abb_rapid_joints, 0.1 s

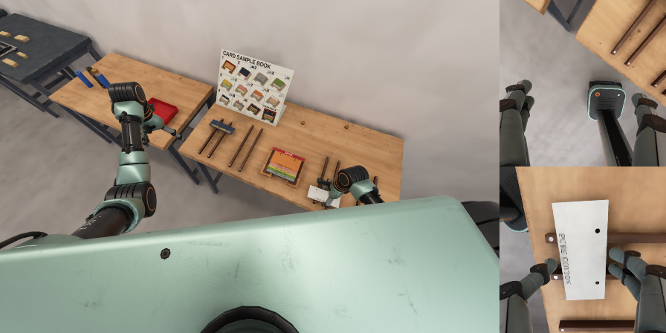R joints -25 34 105 31 -78 38, 293 -388 892, 0 0 -100, 87 -48 0, 69, tips 0 -43 146, 12 42 147, -12 43 147. L joints 32 10 80 9 -112 88, 566 305 1071, 0 0 -100, 0 -100 0, 126, tips 0 75 145, 12 -74 147, -12 -74 147. Torso joints 919. Base. Camera 115 -8 1660, 44 -5 -90, -12 -99 0
T_ROB_R: MoveAbsJ [-24.6,34.3,105.5,31.4,-78.2,37.8], vmax, fine, tool0;
T_ROB_R: g_MoveTo 68.6;
T_ROB_R: Set_thumb [0.0,-43.2,145.5];
T_ROB_R: Set_index [11.5,42.3,146.8];
T_ROB_R: Set_middle [-11.5,42.7,146.8];
T_ROB_L: MoveAbsJ [31.6,9.7,80.4,8.9,-112.1,88.3], vmax, fine, tool0;
T_ROB_L: g_MoveTo 126.1;
T_ROB_L: Set_thumb [0.0,75.1,145.5];
T_ROB_L: Set_index [11.5,-74.1,146.5];
T_ROB_L: Set_middle [-11.5,-74.1,146.5];
Set_torso [919.4];
Set_base [0.0,0.0,0.0];

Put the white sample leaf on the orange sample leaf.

T_ROB_R: MoveAbsJ [-24.5,33.2,104.3,30.4,-77.0,37.0], vmax, fine, tool0;
T_ROB_R: g_MoveTo 70.7;
T_ROB_R: Set_thumb [0.0,-45.2,145.5];
T_ROB_R: Set_index [11.5,43.6,146.3];
T_ROB_L: MoveAbsJ [31.5,9.7,80.5,8.9,-112.2,88.3], vmax, fine, tool0;
